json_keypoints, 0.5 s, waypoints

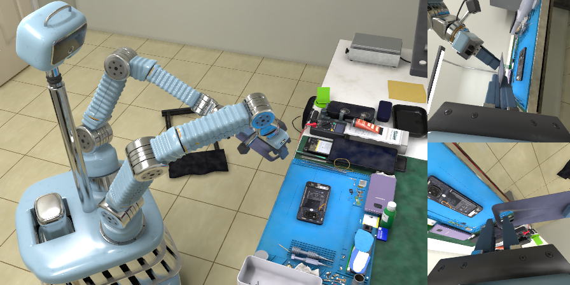R 525 -401 134, 44 14 -89, -27 96 2, 19. L 486 -276 121, 28 -96 1, -1 -1 -100, 5. Camera -70 -1319 1040, 30 72 -63, 91 -40 -3
{"right": {"points": [472.2, -417.7, 239.8, 530.6, -419.4, 133.2, 520.0, -382.1, 133.9]}, "left": {"points": [452.1, -160.8, 120.3, 485.4, -276.2, 108.9, 485.6, -275.9, 133.8]}}

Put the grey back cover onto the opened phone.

{"right": {"points": [472.8, -417.5, 238.6, 530.4, -416.7, 132.1, 521.2, -384.3, 132.6]}, "left": {"points": [452.2, -160.9, 120.3, 485.5, -276.2, 111.4, 485.6, -276.0, 131.4]}}
